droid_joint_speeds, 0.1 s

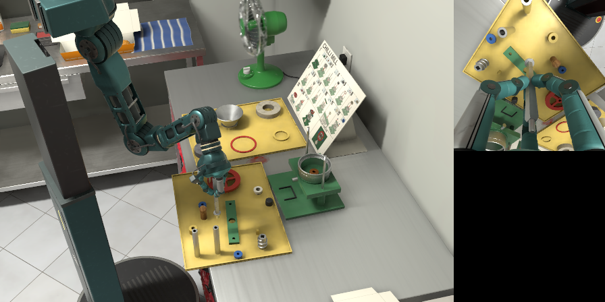R joints 55 8 120 -27 -97 -147, 246 -322 194, -1 0 -100, 16 99 0, 5, tips 0 -9 151, 11 6 152, -10 6 152. Torso joints 839. Base. Camera -313 -1377 1356, 38 66 -64, 85 -53 -4

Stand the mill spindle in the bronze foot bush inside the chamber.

[-0.23, 0.49, -0.39, 0.13, 0.05, -0.16, 0.91, 0.000, 0.000, 0.000, 0.000, 0.000, 0.000, 0.000, 0.000, 0.000, 0.000, 0.000, 0.000, 0.00]
